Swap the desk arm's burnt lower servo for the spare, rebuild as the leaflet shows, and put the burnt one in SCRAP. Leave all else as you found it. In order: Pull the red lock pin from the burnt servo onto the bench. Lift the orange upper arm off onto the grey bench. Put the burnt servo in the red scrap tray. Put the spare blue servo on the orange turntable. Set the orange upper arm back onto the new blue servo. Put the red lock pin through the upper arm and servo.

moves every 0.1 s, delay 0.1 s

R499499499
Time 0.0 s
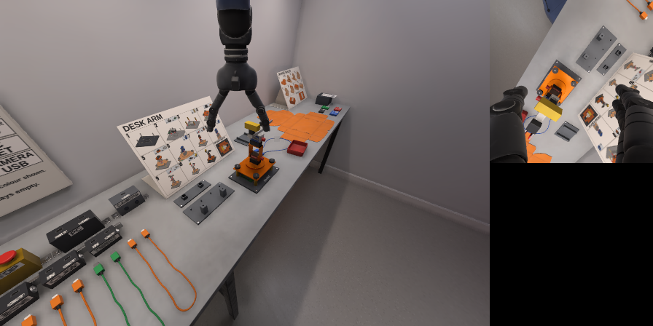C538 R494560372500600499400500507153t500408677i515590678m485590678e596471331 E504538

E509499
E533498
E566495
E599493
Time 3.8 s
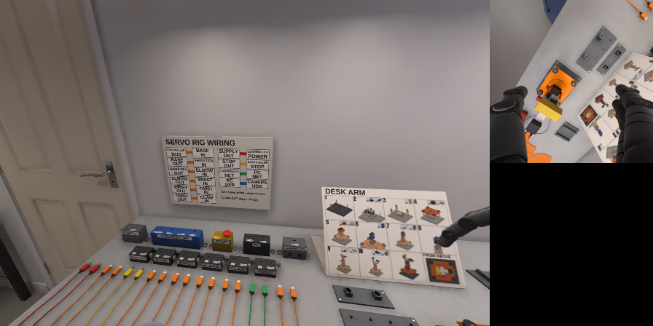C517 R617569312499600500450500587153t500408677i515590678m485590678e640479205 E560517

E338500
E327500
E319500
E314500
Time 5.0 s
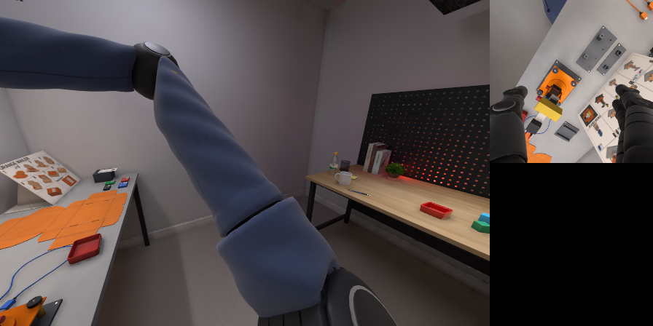C517 R364569273501600499457500410153t500408677i515590678m485590678e439479353 E436517

E420500
E443500
E467500
hold
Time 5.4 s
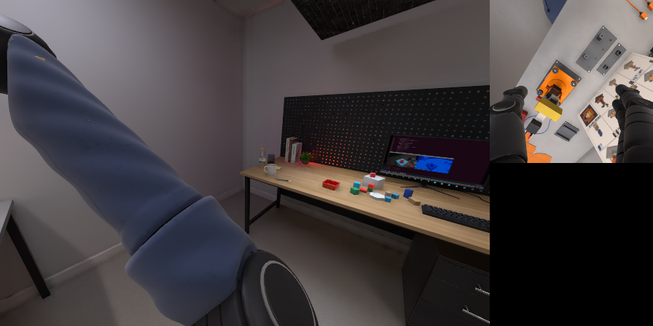C517 R356569224501600500489500401153t500408677i515590678m485590678e400479325 E416517

hold
hold
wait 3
E502500
E514503
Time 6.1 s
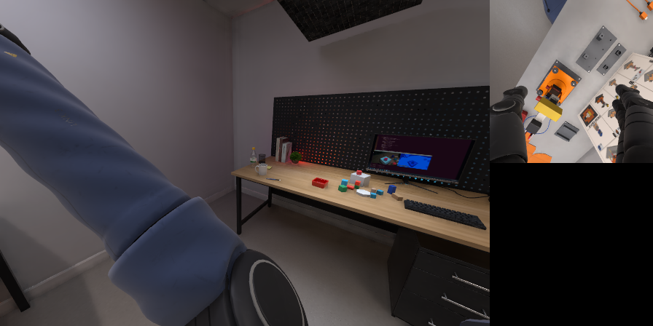C517 R356569219501600500493500400153t500408677i515590678m485590678e397479321 E414517

E537509
E568516
E599524
E626530
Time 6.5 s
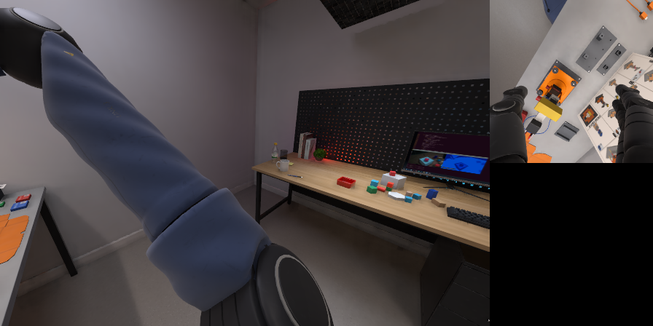C519 R356568238501600500480500402153t500408677i515590678m485590678e410479334 E421519

E646534
E659537
E662538
E657537
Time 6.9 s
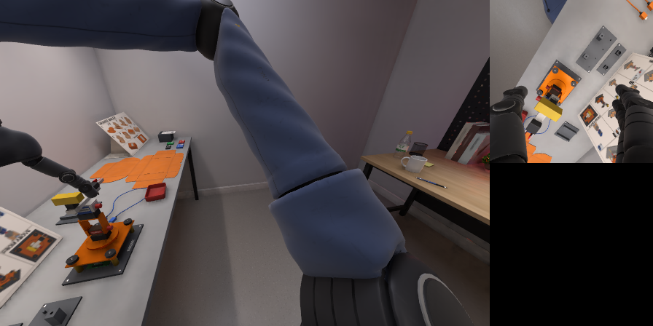C528 R395564325500600499423500436153t500408677i515590678m485590678e497475367 E460528

E643534
E620528
E591522
E558514
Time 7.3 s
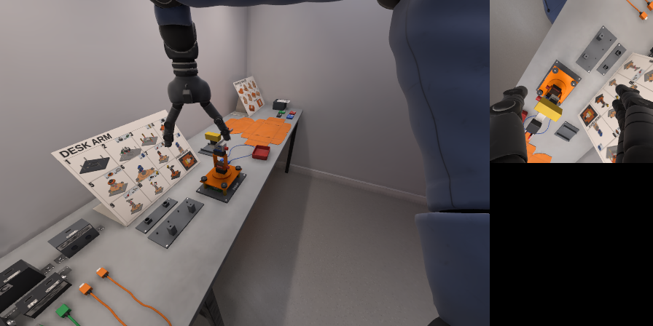C536 R470561368500600499400500490153t500408677i515590678m485590678e577471345 E494536

hold
hold
hold
hold
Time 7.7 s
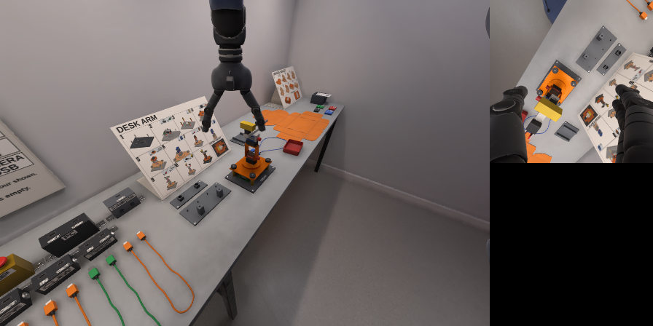C538 R491560371500600499400500505153t500408677i515590678m485590678e594471333 E503538

hold
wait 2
B496495495
B487486484
B477476473
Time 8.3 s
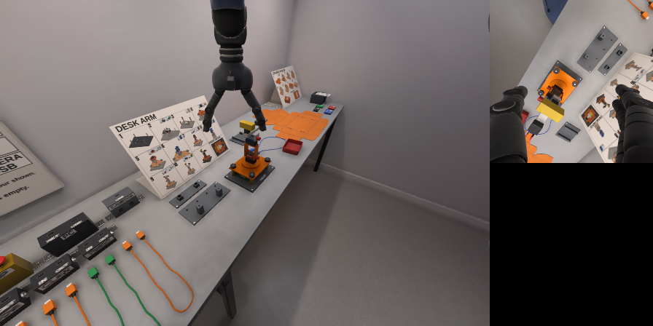C539 R491560371500600499400500505153t500408677i515590678m485590678e595470332 E503538

B473472469
B476475472
B485484481
hold
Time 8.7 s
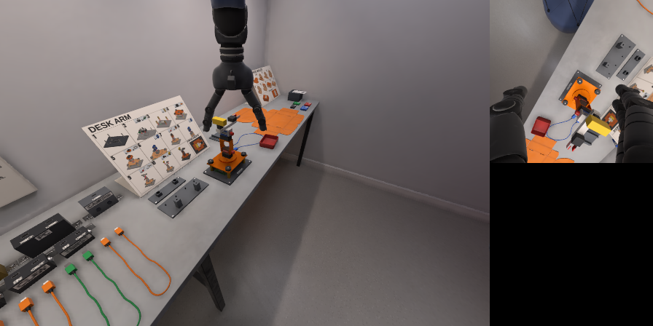C538 R491559372499600500400499505153t500408677i515590678m485590678e592471335 E503538

hold
hold
hold
hold
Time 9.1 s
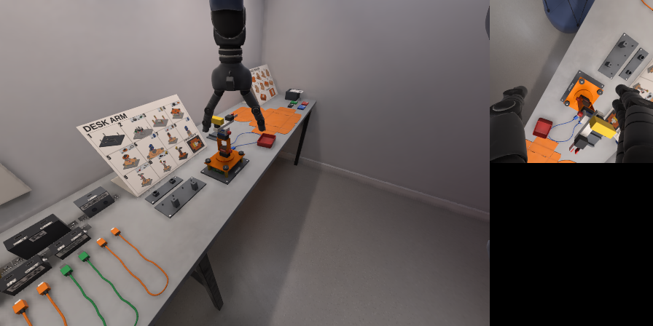C539 R491560372500600499400500505153t500408677i515590678m485590678e594471332 E503538

hold
hold
hold
hold
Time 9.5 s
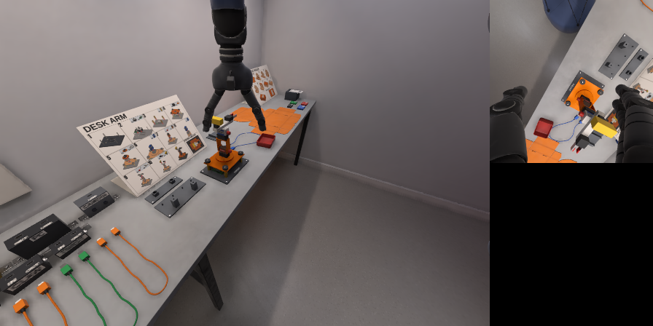C538 R491560372500600499400500505153t500408677i515590678m485590678e594471333 E503538

hold
R500502500501496500500t500508500i500492500m500492500e502495495
R500506502503492501500t500512500i500488500m500488500e503488489
R500509503505488502500t500511500i500489500m500489500e506486486
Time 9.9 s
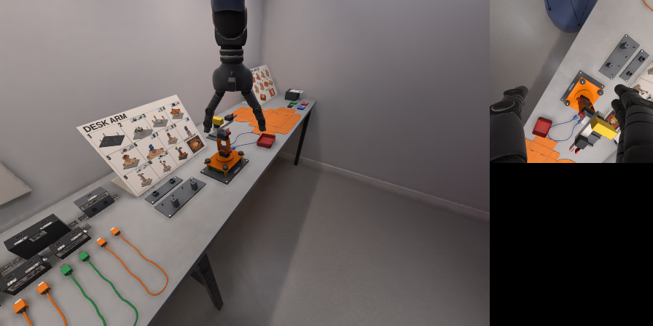C538 R491561372500600500400500501151t500413677i515586679m485586679e594469332 E503538

R501512503506485502500t500509499i500490499m500490499e509487485
R502514504506483503500t500507500i500489500m500489500e511491487
R502515505506482503500t500506500i500489500m500489500e515499493
R503514506506482503500t500506500i500488500m500488500e518507499
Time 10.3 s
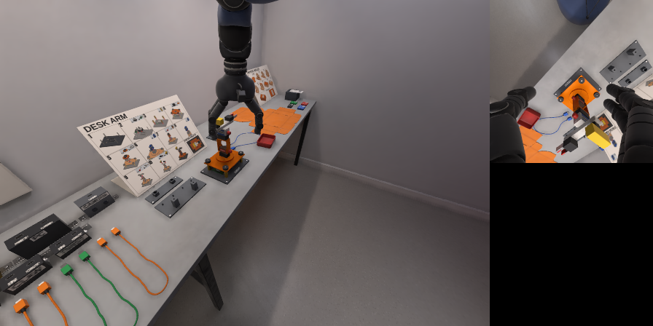C538 R492567374496600508402498478124t500425677i515571678m485571678e597463325 E503538

R503515505506482503500t500507500i500489500m500489500e519511502
R502515505507482503500t500507500i500489500m500489500
R502515505507482503500t500508500i500488500m500488500
R502515505506482502500t500508500i500488500m500488500
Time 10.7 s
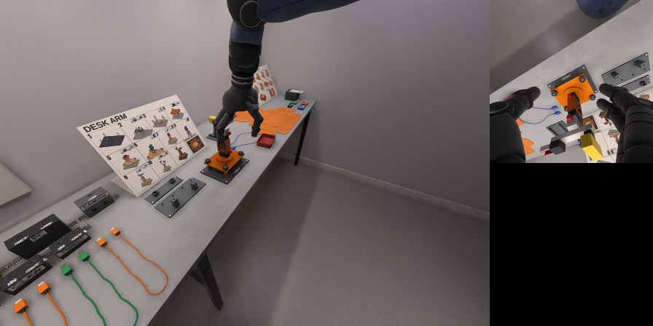C538 R493574377489598515412497452103t500433677i515558678m485558678e603466325 E503538

R502515505506482502500t500509500i500488500m500488500
R502515505507482503500t500509500i500488500m500488500e520513501
R503515505507482503500t500510500i500488500m500488500
R503515505506482503500t500509500i500488500m500488500
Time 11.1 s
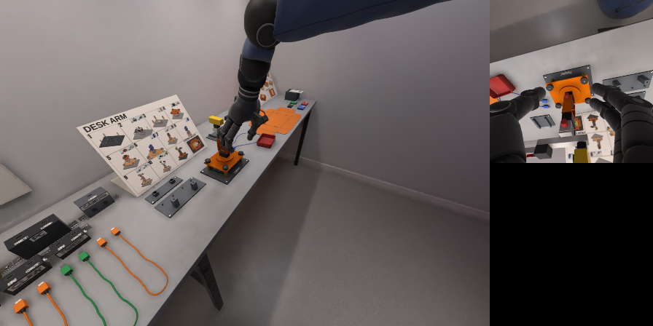C538 R495581380481596520428500430078t500443677i515544678m485544678e611471326 E503538

R502516505506482502500t500510500i500488500m500488500
R502515506507482502500t500511500i500487500m500487500
R502515505507482503500t500512500i500488500m500488500
R503515505506482503500t500512500i500494500m500494500e522519501
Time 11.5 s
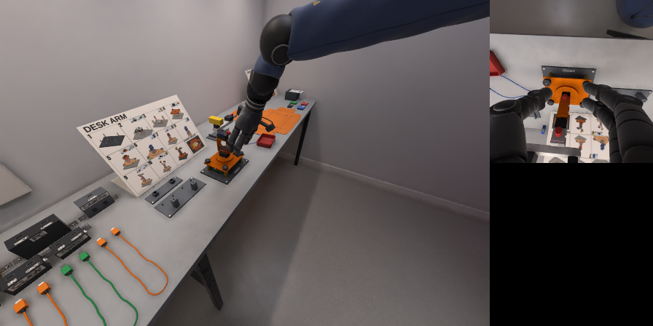C538 R496588383472594522450505414051t500456677i515529678m485529678e618478327 E503538

R503515506506482503500t500513500i500495500m500495500e519518501
R502515506506482502500t500513500
R502515506506483502500t500502499i500497499m500497499
R498515508506484503500t500507498i500493498m500493498
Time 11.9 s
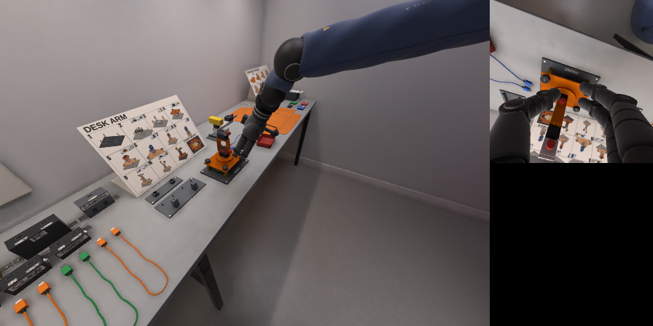C538 R496595386463591521475512404030t500471677i515523678m485523678e626485328 E503538

R494514509505487503500t500502499i500499499m500499499
R489511509503492501500t500509498i500496499m500496499
R487507507502496500500t500512497i500493498m500493498
R489503505t500512496
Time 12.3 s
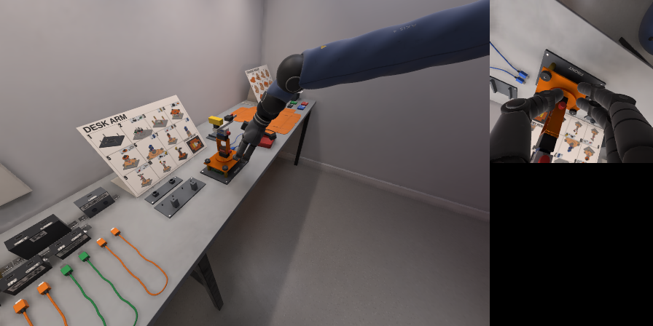C538 R493601390458588519490517402021t500476675i515519677m485519677e628492331 E503538

R494501502t500497502i500504501m500504501
R497500500t500493503i500508502m500508502
Re500500500
Ri500504501
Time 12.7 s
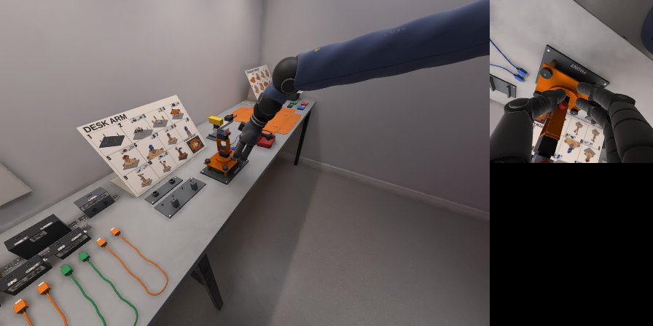C538 R492602391457588520491518402018t500479675i515519677m485519677e626493333 E503538

R499498499
hold
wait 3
R498498498
hold
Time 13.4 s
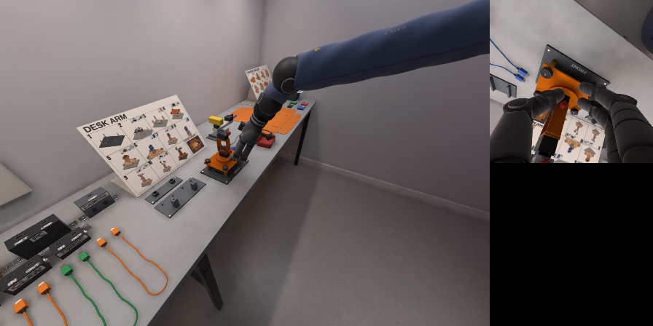C538 R491602391457588520491518402024t500476676i515522678m485522678e625492333 E503538

hold
hold
R495498503
R491497507
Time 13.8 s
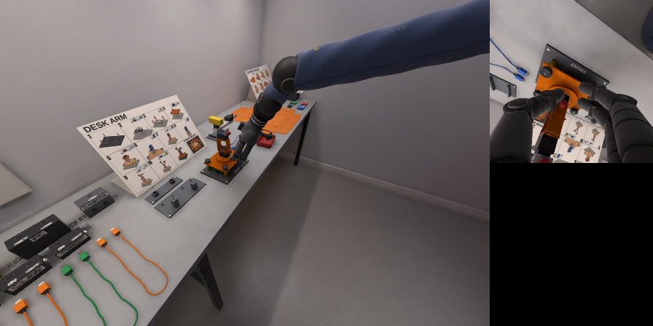C538 R491602391457588520491518402024t500476676i515522678m485522678e625492333 E503538

R490497507
R491498505
R493498503
R495498501
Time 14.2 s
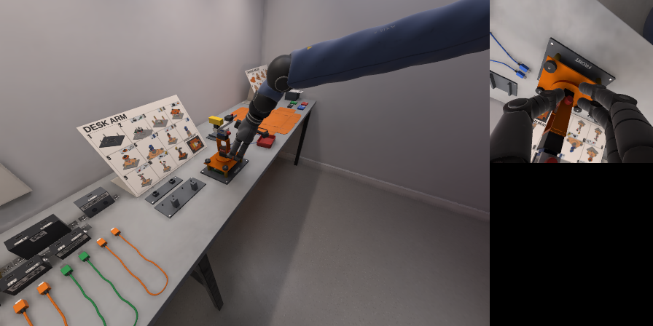C538 R488601394457588520491517402024t500476676i515522678m485522678e622492335 E503538

R497498500500500500500
hold
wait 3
R499500500
R500500501
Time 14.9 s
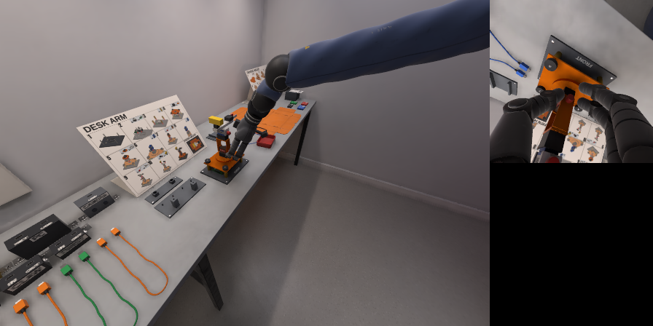C538 R487601394457588520491517402024t500476676i515522678m485522678e621492336 E503538

hold
hold
hold
Rt500504500i500496500m500496500
hold
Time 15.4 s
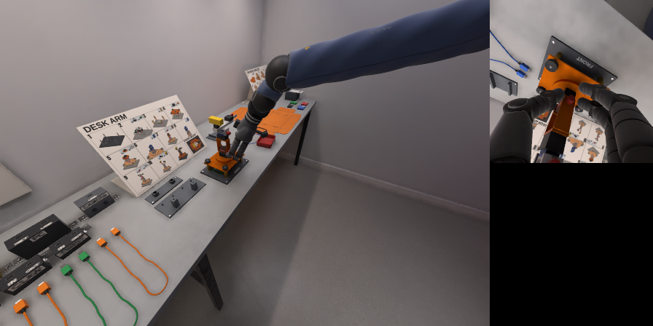C538 R487601395457588520491517402024t500476676i515522678m485522678e621492336 E503538

Rt500504500i500495500
Rt500504500i500495500m500496500
Rt500504500i500496500m500496500
Rt500504500i500495500m500496500
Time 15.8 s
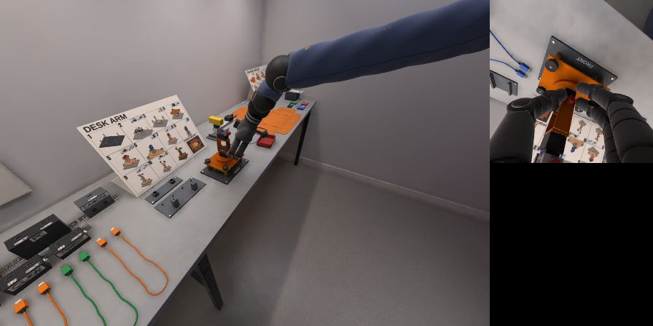C538 R487601395457588520491517402015t500481676i515517678m485518678e621492336 E503538

Rt500504500i500495500m500496500
Rt500504500i500495500m500496500
Rt500504500i500495500m500501500
Rt500499500i500495500
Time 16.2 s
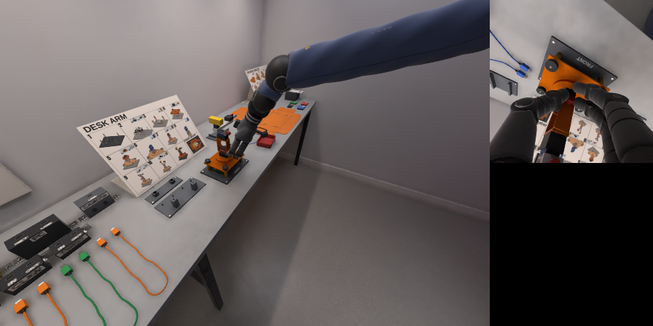C538 R487601395457588520491517402006t500485677i515511678m485515678e621492336 E503538

Rt500501499i500500499m500498499
Rt500504499i500499499m500494499
Rt500506498i500498499
Ri500498499m500495498
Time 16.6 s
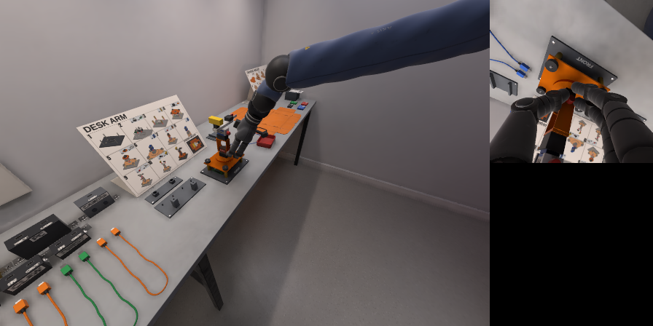C538 R487601395457588520491517402004t500486676i515509677m485515678e621492336 E503538

Rm500495498
Rt500502499i500501500m500496498
R500499498m500496499
R503499497
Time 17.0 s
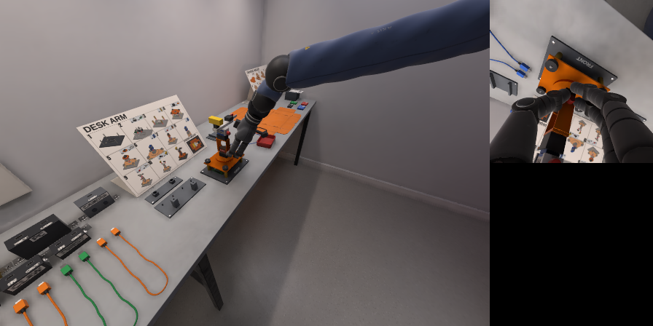C538 R487601395457588520491517402002t500486676i515507676m485515678e621492336 E503538

R507499495
R510499492
R512499491e514500491
R513499491
